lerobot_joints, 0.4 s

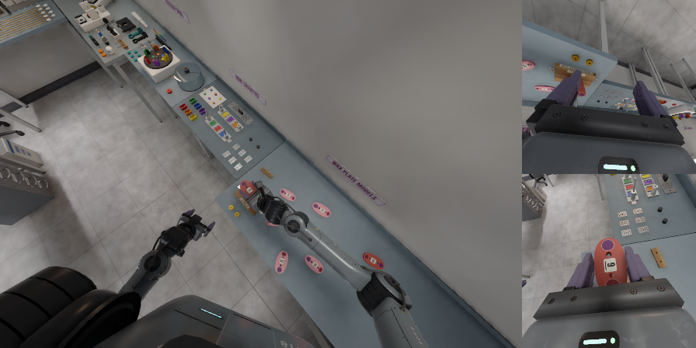R joints 26 18 -73 90 -10 -28 -145, 414 143 213, 40 69 -60, 87 -50 0, 55. L joints -52 14 0 128 0 -50 0, 230 292 184, 44 5 -90, 19 97 15, 94. Torso joints 657. Base. Camera 213 18 984, 34 12 -93, 32 -95 0
{"right_j1.pos": 25.6, "right_j2.pos": 18.2, "right_j3.pos": -73.4, "right_j4.pos": 90.1, "right_j5.pos": -10.4, "right_j6.pos": -27.7, "right_j7.pos": -144.8, "right_grip.pos": 59, "left_j1.pos": -51.9, "left_j2.pos": 14.1, "left_j3.pos": 0.1, "left_j4.pos": 127.8, "left_j5.pos": -0.2, "left_j6.pos": -50.2, "left_j7.pos": 0.5, "left_grip.pos": 100, "t1.pos": 657.1, "forward.pos": 0.0, "left.pos": 0.0, "turn_left.pos": 0.0}

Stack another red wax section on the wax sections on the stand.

{"right_j1.pos": 26.3, "right_j2.pos": 16.4, "right_j3.pos": -73.5, "right_j4.pos": 87.5, "right_j5.pos": -10.4, "right_j6.pos": -27.2, "right_j7.pos": -144.8, "right_grip.pos": 48, "left_j1.pos": -51.9, "left_j2.pos": 14.1, "left_j3.pos": 0.1, "left_j4.pos": 127.8, "left_j5.pos": -0.4, "left_j6.pos": -50.2, "left_j7.pos": 0.6, "left_grip.pos": 100, "t1.pos": 657.1, "forward.pos": 0.0, "left.pos": -0.1, "turn_left.pos": 0.0}
